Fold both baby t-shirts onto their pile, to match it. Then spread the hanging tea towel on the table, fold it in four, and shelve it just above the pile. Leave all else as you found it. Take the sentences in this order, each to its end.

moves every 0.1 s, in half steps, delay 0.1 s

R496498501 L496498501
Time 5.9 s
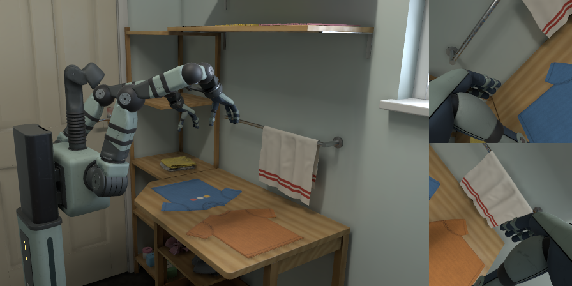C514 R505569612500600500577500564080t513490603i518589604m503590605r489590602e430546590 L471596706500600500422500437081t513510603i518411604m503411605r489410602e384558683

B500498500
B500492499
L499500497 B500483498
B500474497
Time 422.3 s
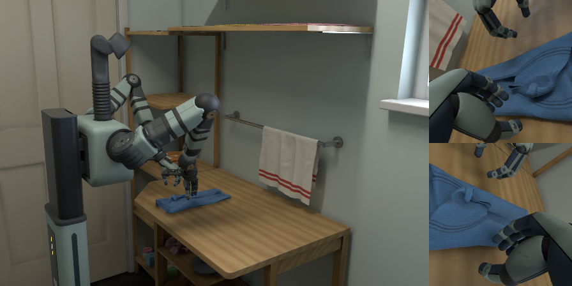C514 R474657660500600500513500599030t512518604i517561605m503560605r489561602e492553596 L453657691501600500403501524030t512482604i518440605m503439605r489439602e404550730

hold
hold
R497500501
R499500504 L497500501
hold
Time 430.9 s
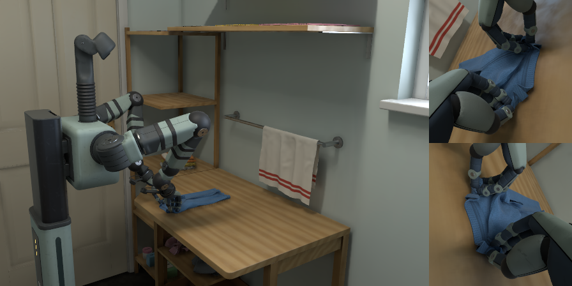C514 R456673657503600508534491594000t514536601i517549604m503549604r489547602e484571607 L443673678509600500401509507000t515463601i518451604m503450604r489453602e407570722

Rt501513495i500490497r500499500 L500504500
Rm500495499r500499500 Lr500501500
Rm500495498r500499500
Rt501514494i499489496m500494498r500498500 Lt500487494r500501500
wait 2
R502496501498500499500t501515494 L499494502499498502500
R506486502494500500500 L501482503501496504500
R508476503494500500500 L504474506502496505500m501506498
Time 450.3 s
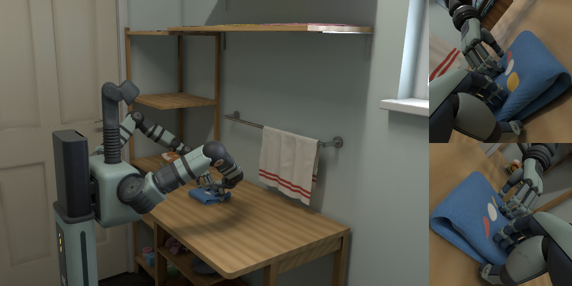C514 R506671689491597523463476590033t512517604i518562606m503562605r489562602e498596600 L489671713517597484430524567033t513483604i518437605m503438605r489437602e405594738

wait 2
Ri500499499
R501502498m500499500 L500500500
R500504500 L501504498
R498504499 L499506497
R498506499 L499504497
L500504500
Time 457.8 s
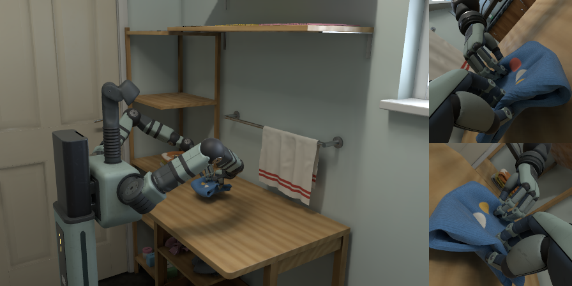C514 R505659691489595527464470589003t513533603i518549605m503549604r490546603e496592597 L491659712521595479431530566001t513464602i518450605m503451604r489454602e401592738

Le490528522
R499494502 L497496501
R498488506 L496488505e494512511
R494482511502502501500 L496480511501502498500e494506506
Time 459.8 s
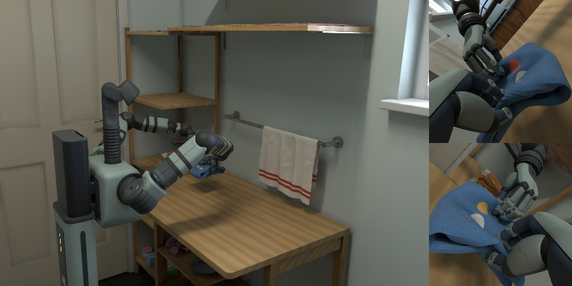C514 R497645714490595528472470591003t513533603i518549605m503549604r490547603e490588612 L485646736520595477437531572001t514464602i518450605m503451604r489454602e393598745

R486492533500504500500 L490492537500504500500
R486494533502504501500 L490492535500504500500
R488494534502504501500 L490494535500504500500
R488492534500504500500 L490494535
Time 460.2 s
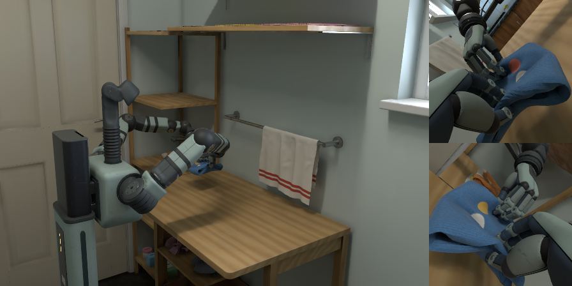C514 R494644722491595529475470592003t513533603i518549605m503549604r490547603e488588618 L483645744519595476439531573001t514464602i518450605m503451604r489454602e394600746

R486494533500504500500 L490494535502504501500
R487494532501504498500 L489494532
R490496530501504498500 L492496531500504500500
R488496530 L492496531
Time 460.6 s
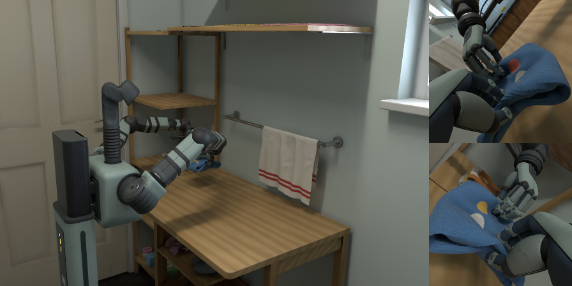C514 R492643730492595529477470593003t513533603i518549605m503549604r490547603e486589625 L481644752518595476441530575001t514464602i518450605m503451604r489454602e395603747

R488496528502502501500 L492496529500502500500
R491496526502504501500 L493496527500502500500
R492496525 L493498525500504500500
R490498522 L492498523
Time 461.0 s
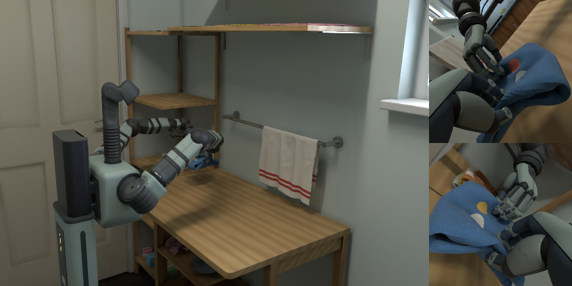C514 R490642736493595529479470593003t513533603i518549605m503549604r490547603e484591630 L480643759518595475443531576001t514464602i518450605m503451604r489454602e398606748

R491498520500502500500 L494498519502502501500
R493498514 L495498513
L496498505
R498498499
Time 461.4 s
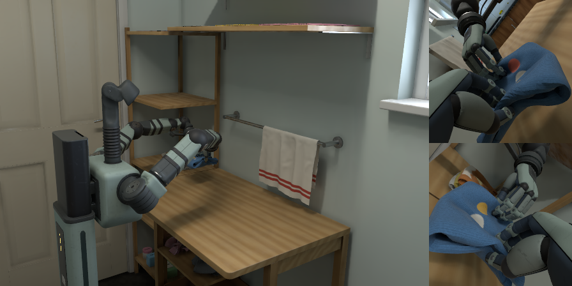C514 R488642741493595529480470593003t512533603i518549605m503549604r490547603e482593634 L479643763517595475444530577001t514464602i518450605m503451604r489454602e401610748

hold
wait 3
R500498494 L498498495
L498498493
hold
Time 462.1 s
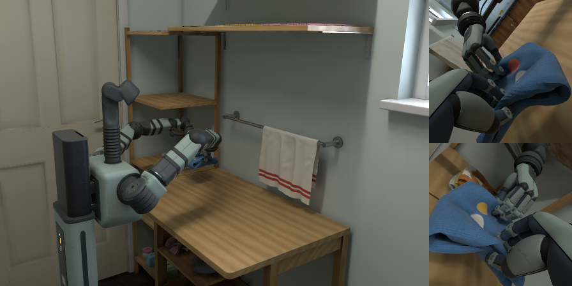C514 R488642740493595529480470593003t512533603i518549605m503549604r490547603e482593635 L479643763517595475444530577001t514464602i518450605m503451604r489454602e401610748

hold
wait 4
R501492496e506502502 L499492497e506500500
R501482498e506492502 L499482497e506490500
R499476497e503482503 L498476495e506482500
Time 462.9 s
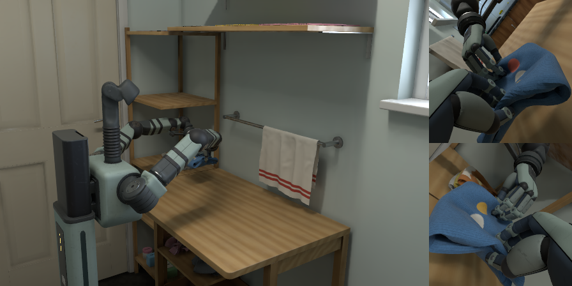C514 R489641740493595529480470593003t512533603i518549605m503549604r490547603e482593634 L479642763517595475444530577001t514464602i518450605m503451604r489454602e401609748

R499480496e501486504 L498480495e504486499
Le506498500
hold
hold
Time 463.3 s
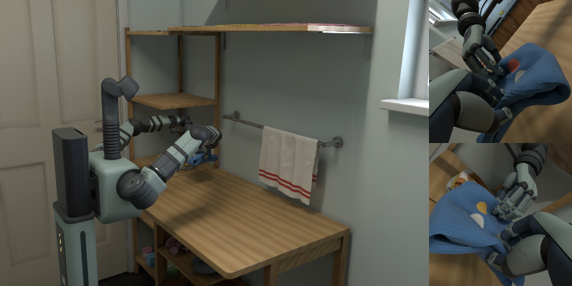C514 R489638740493595529480470593003t512533603i518549605m503549604r490547603e482589634 L478639763517595475444530577001t514464602i518450605m503451604r489454602e401605748

hold
hold
B501502500
R499498497 B502510502
B505523505
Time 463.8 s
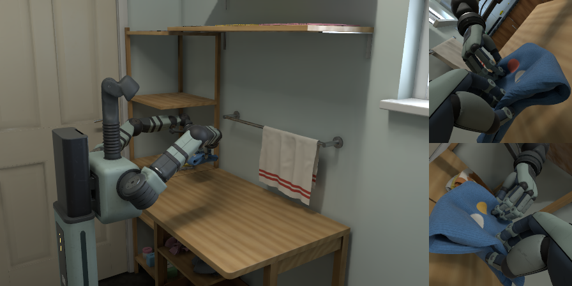C514 R489638741493595529480470593003t512533603i518549605m503549604r490547603e482589634 L478639763517595476444530577001t514464602i518450605m503451604r489454602e401606749

B508536507
B510546509
B512553510
B513558511
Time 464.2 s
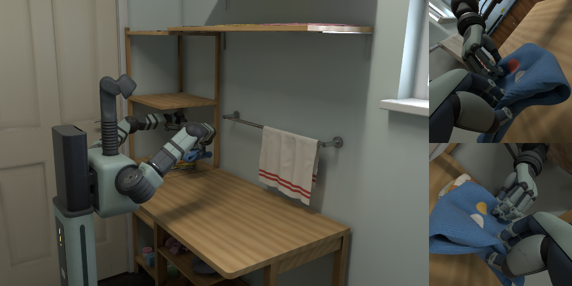C514 R480639758492595529478470593003t513533603i518549605m503549604r490547603e477589649 L469640780518595476442530576001t514464602i518450605m503451604r489454602e394606762

B513559511
B512557511
B511552510
B510545509
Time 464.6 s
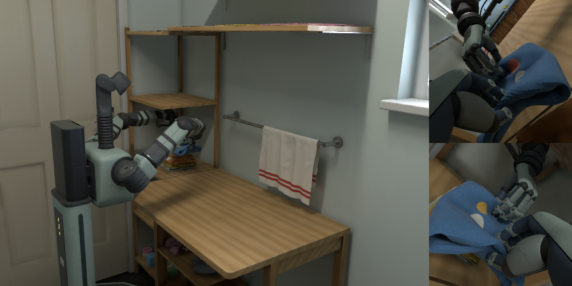C514 R466639785491595529475470592003t513533603i518549605m503549604r490547603e467589675 L455640807519595476439530574001t514464602i518450605m503451604r489454602e380606785

B508535507
B505523504
B502511502
hold
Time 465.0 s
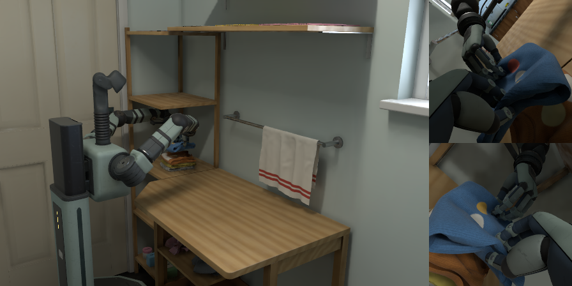C514 R458639799491595528474470592003t513533603i518549605m503549604r490547603e460589691 L447640821519595476438530573001t514464602i518450605m503451604r489454602e371605800

hold
hold
hold
hold
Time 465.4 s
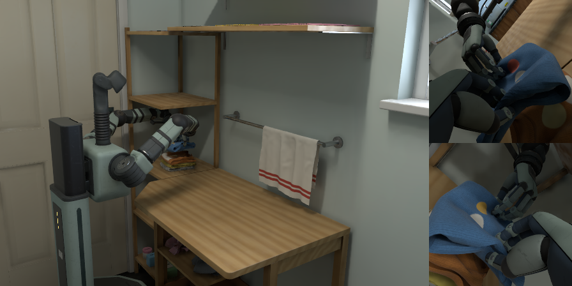C514 R459638798491595529474470592003t513533603i518549605m503549604r490547603e460589692 L447639820519595477438530573001t514464602i518450605m503451604r489454602e370605800

hold
hold
R499498496
hold
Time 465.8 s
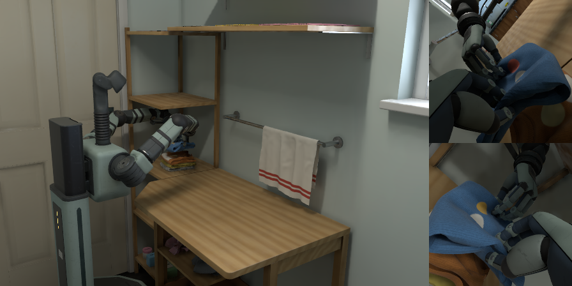C514 R458638799491595529473470592003t513533603i518549605m503549604r490547603e460589692 L447639820519595477438530573001t514464602i518450605m503451604r489454602e370606800

L499500497
R497502501 L498502499
R499504504 L497504501
R499506504 L498506506
R499508504500502500500 L498508506500502500500
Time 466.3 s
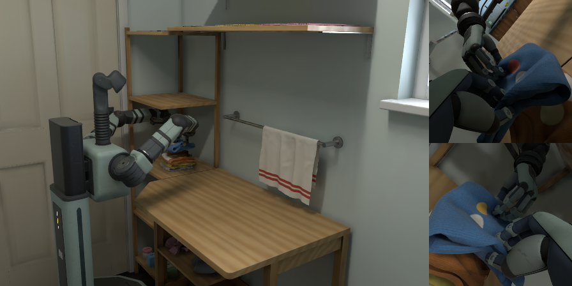C514 R458639799491595529474470592003t513533603i518549605m503549604r490547603e460590693 L447640821519595477438530573001t514464602i518450605m503451604r489454602e371606800

R499498496500500500500 L499498496500500500500
R500494494
hold
hold
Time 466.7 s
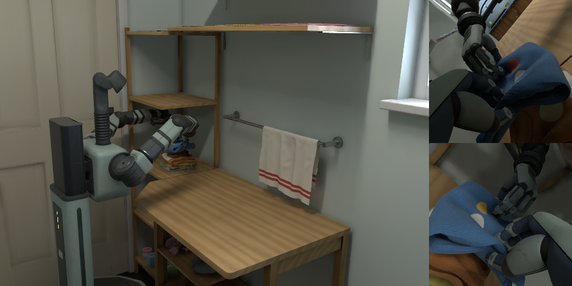C514 R458639800491595529474470592003t513533603i518549605m503549604r490547603e460590693 L447641821519595476438530573001t514464602i518450605m503451604r489454602e371607800

hold
hold
hold
hold
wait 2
